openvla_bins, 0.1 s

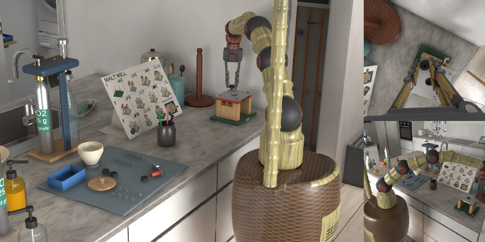R 248 -185 2773, 0 93 36, 99 6 -13, 26. Base. Camera 990, 0 -93 -36

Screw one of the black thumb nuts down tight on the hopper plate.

128 128 128 128 128 128 32 128 128 128
